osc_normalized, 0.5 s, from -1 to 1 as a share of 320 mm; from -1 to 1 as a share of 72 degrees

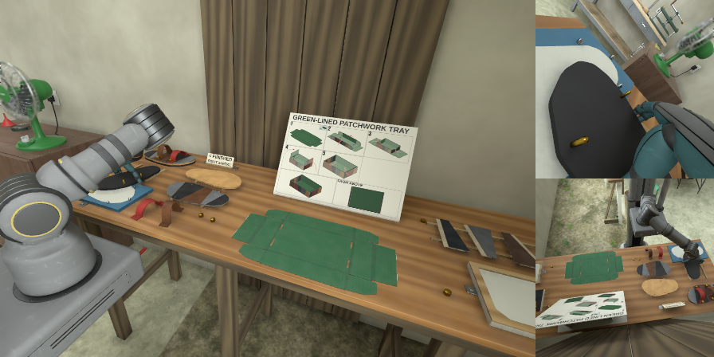R 489 270 10, 9 -1 -100, 14 99 0, 81, tips 13 -25 94, 18 104 95, 3 101 98. Base. Camera -169 -533 486, 84 31 -45, 36 -93 3

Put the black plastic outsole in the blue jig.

[0.000, -0.002, 0.006, 0.000, 0.000, 0.000, -1.00, 0.000, 0.000, 0.000, 0.000, 0.000, 0.000, 0.000, 0.000, 0.000, 0.000, 0.000, 0.000]
